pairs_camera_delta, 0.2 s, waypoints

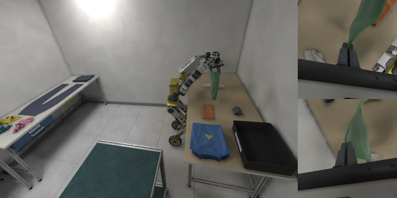R 777 -302 1540, 43 74 52, -88 20 44, 3. L 791 -354 1762, 29 95 12, -96 29 -1, 3. Base. Camera 1913, -13 -83 -54

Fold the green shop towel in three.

R: position x=-6 y=+9 z=+5 rotation rx=+2.9 ry=-1.4 rz=+0.5 grip=-1 | L: position x=+6 y=-11 z=-1 rotation rx=+6.2 ry=+4.3 rz=+2.1 grip=-1 | base forward=+0 left=+0 turn_left=+0.0
